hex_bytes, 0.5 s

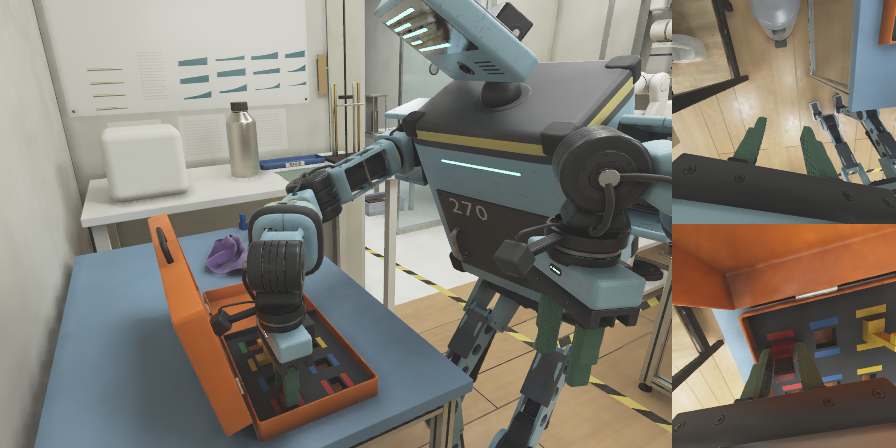R -87 449 507, -1 100 0, -45 0 89, 29. L 236 295 372, 0 100 0, -11 0 99, 44. Base. Camera 1293, -1 34 94, 100 3 0

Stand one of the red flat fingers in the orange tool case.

8017FF87D800800800CFB800800800800800800998800800800
